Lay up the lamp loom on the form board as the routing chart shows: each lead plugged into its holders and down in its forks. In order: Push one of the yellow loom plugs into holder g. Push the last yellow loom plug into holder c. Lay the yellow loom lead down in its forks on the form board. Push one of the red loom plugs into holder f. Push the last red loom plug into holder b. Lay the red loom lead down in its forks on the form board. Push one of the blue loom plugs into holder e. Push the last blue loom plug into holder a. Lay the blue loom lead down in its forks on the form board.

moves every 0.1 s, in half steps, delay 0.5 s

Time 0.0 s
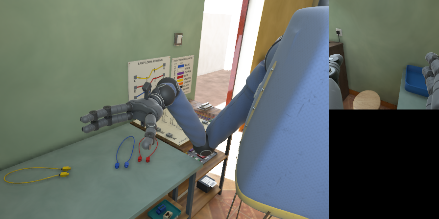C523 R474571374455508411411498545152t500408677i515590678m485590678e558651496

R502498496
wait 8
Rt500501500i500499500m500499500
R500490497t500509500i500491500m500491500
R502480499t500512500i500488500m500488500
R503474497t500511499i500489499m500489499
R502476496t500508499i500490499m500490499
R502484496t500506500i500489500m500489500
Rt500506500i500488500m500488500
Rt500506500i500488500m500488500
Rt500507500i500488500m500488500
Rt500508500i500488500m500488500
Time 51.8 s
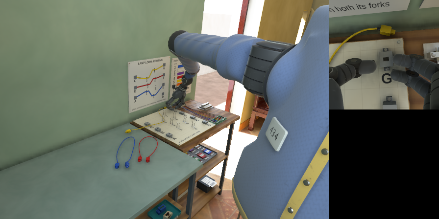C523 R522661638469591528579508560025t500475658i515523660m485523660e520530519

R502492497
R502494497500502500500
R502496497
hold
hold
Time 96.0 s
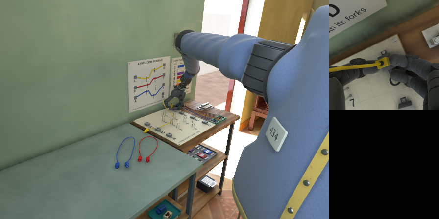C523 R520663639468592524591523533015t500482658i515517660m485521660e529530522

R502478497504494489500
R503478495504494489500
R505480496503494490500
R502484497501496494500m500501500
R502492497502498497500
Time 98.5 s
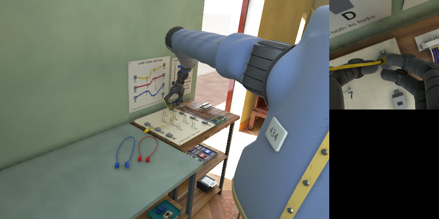C523 R521656639479594527591509541005t500480658i515511660m485504660e517527518

R504516498
R505518499
R505522499498500499500
R505526499
R504526500
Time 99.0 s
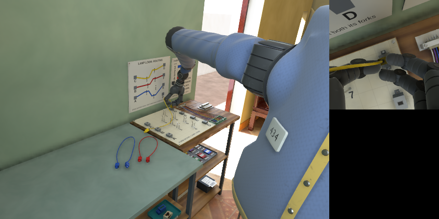C523 R521657639478594527591509541001t500483658i515512661m485501659e518527518

R504522498
R504522498
R505524496
R506524497
hold
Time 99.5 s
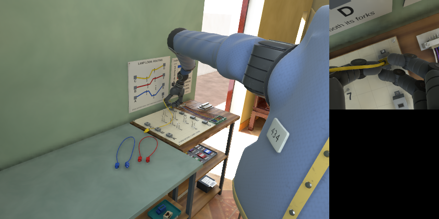C523 R521659639478594526591510541000t500485654i515515662m485500659e520529519

hold
R505506496t500501504i500492496m500502500
R505494496t500496505i500498497m500510501
R502492497t500491505i500505497m500518501
Rt500490505i500508498m500520501
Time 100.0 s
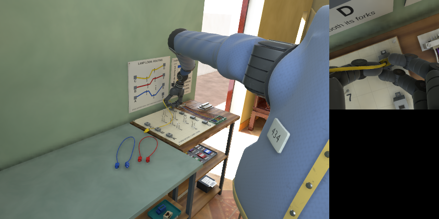C523 R521659639479594526591509541000t500485652i515516662m485500659e520529519

Rt500491505
Rt500494502
Rt500496501
R502494492
R509492484
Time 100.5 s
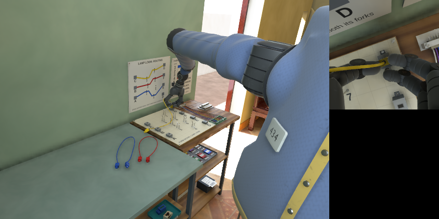C523 R521659639479594526591509540012t500480656i515517660m485513660e519528519

R518488473
R528476463t500500499
R530458455497500501500t500501499
R520434449489504507500
R506418446477510512500t500501500
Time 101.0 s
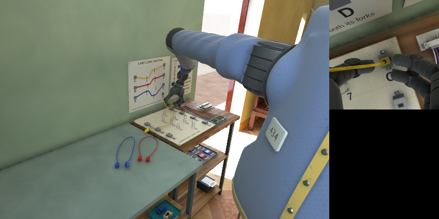C523 R522658638479594526591509541028t500473659i515523660m485523660e517527518

R487418435461516519500t500501500
R472428429450520522500t500501500
R476452440455518518500t500501500
R481476457466514511500
R485488466475510507500
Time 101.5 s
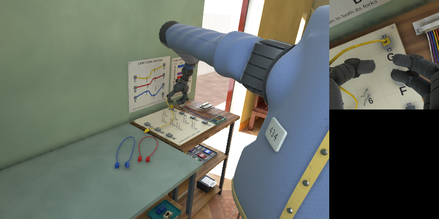C523 R526644626475595520592516536027t500474659i515523660m485523660e511518515

R484488468477508508500
R486488469477510508500
R487490467476510505500e565512523
R482490462475510504500e567500520
R477492455471514502500e567502520
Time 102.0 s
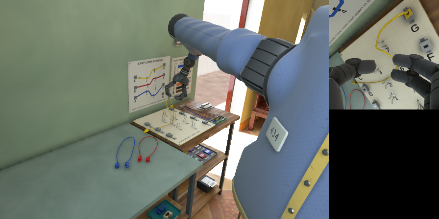C523 R519634612464593494592537513026t500475659i515523660m485523660e521513518

R473494450469518498500e563508520
R470496448469518498500e561512519
R467498444466520495500e559516518
R453502425458530485500e539516513
R438510407452540475500e517510507
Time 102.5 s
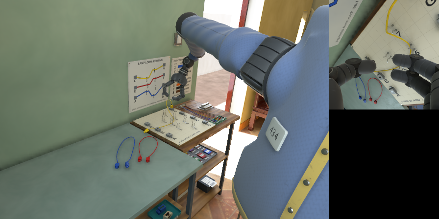C523 R514632604459589480591541496026t500475659i515523660m485523660e529511521

R433526404458542464500e504486500
R437542409467538461500e497474494
R440560415479534460500e473488491
R449574427489528464500e454506488
R462568446495520472500
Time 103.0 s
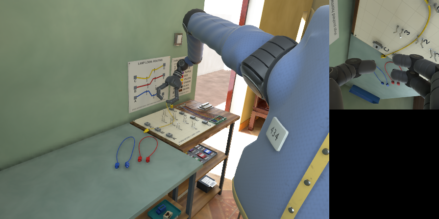C523 R503632587459582461589526462026t500475659i515523660m485523660e536507523

R475550463500514479500
R490524481
hold
hold
hold
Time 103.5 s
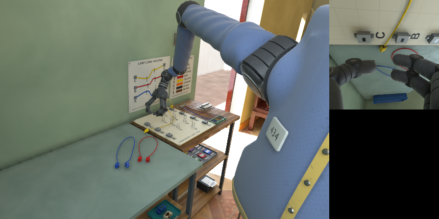C523 R487650564473584453572485432026t500475659i515523660m485523660e526501518

hold
hold
R502496501
R502496501
hold
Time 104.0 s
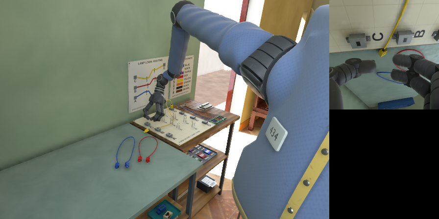C523 R485654562476585454569482430026t500475659i515523660m485523660e522500517

hold
R500500493505504499500
R497502489514510496500t500501500i500499500
R494504483522516494500
R492508477529520494500
R493510475533522494500
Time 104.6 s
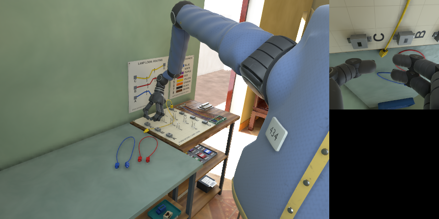C523 R485654563476586454569482430026t500475659i515523660m485523660e523500517

R492510477533522494500
R494512478533522494500
R494514478532522496500
R493514480530522496500
R492514482527518497500
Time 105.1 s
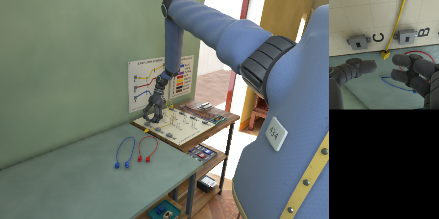C523 R483657560474593473559493419025t500476659i515522660m485523660e506488506

R494518487522514499500
R496520491514510499500
R496522495
R496524500503502499500e503530515
R497520501
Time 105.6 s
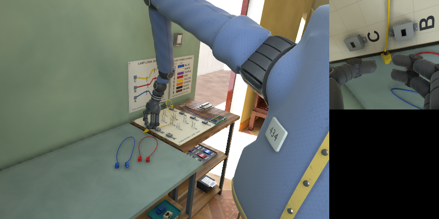C523 R482661556476597503543514411024t500476659i515522660m485523660e493482495

R500510500
R501502498
hold
hold
hold
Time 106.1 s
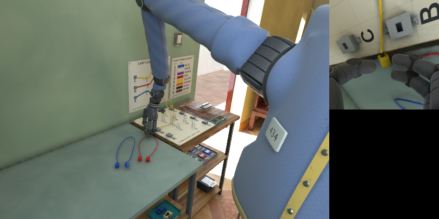C523 R480668555478596516537523410024t500476659i515522660m485523660e488485492

R503496499493498508500
R504494498487494515500
R505494499482492520500
R503494499478492522500
R504494498474492525500
R504494498473490526500
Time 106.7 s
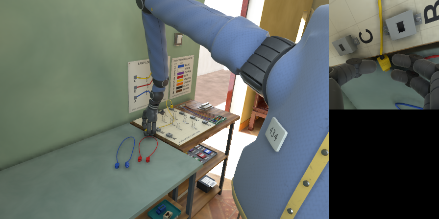C523 R479669555477596515537523410024t500476659i515522660m485523660e489486494

R504494498472490528500
R505496499475492527500
R505498499480492523500
R505498499483494518500
R502496497489496512500
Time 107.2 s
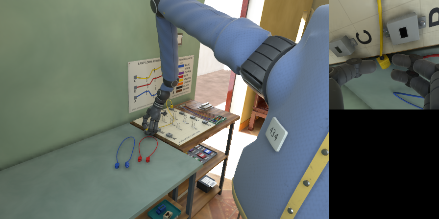C523 R479668554459591495539513409024t500476659i515522660m485523660e508492508

hold
hold
hold
R503500499t500505500i500495500m500495500
R501502498
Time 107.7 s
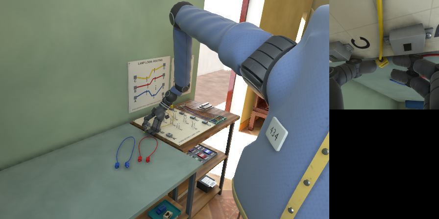C523 R479668553445580477543503410024t500476659i515522660m485523660e522502517

Ri500495500m500495500
Rt500503500i500496501m500495500
Rt500503500i500496501m500495500
Rt500498500i500501501m500495500
Rm500495500
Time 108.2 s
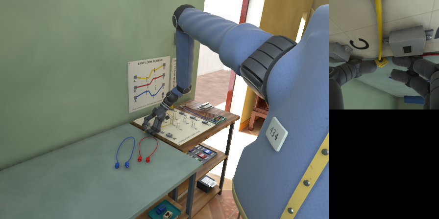C523 R479668553443578475544503410022t500477659i515521660m485522660e525504519

Rm500495500
Rm500495500
Rt500502500i500500501m500500499
Rt500505498i500498500m500499499
Rt500508497i500495499m500497498
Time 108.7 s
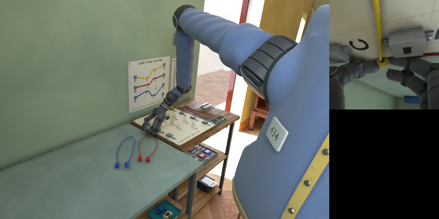C523 R479668553443578475544503410013t500480659i515517660m485513660e525504519

Rt500508496i500494498m500495498
Rt500506497
Rt500506498i500493498m500497499
Rt500506497i500492497
R501496498
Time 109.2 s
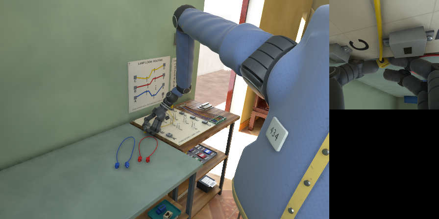C523 R479668553443578474544502410011t500480659i515517659m485510659e525504519

R499488497t500507497i500491497m500498499
R499476497502500501500t500505498i500492498m500499500
R498464499511496501500t500504498i500493498m500500501
R499456502520492502500
R498458508533486503500
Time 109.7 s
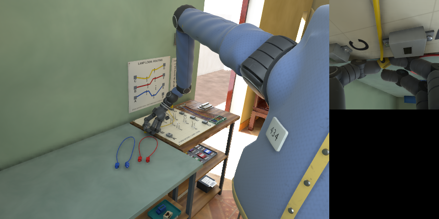C523 R479668553443578474544502410005t500483658i515517659m485505658e525504519

R499466513545480503500t500503499i500494498m500501500
R501472519553476500500t500502499
R501474522558472496500t500503498
R500478523560472493500t500504498i500493497m500499499
R500484523562472489500t500505498e437488457
